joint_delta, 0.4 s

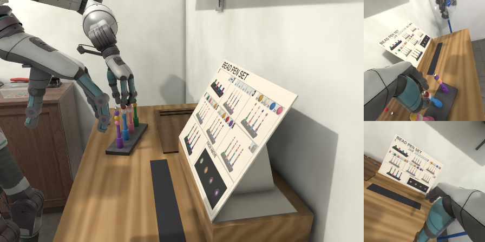R joints 67 85 -75 136 -136 60 -118, 489 -349 288, 0 0 -100, 100 0 0, 119, tips 21 -14 152, 30 130 154, 6 130 155. L joints 79 63 -102 129 40 -45 45, 480 141 176, -2 0 -100, -77 63 1, 21, tips 21 -37 153, 34 -79 155, 9 -79 154. Torso joints 566. Base. Camera 720 -845 482, -1 93 -37, 100 1 -1

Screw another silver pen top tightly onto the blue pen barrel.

R500500500499500500499500t500500500i500500500 L409421574548331142946501t500500500m500500500 B500500500
